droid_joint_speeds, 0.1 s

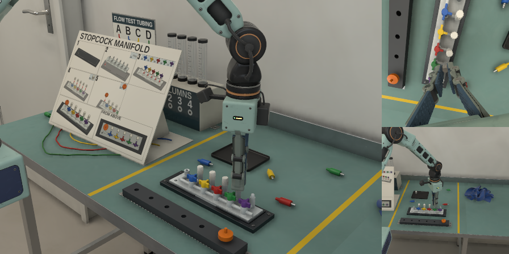R joints 24 41 -14 99 14 42 17, 452 -286 69, 0 0 -100, 89 46 0, 12. Torso joints 346. Base. Camera -179 -740 520, 67 62 -40, 68 -73 -1

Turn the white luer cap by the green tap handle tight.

[-0.36, 0.09, -0.48, -0.01, 0.46, 0.10, 1.62, 1.00, 0.000, 0.000, 0.000, 0.00]
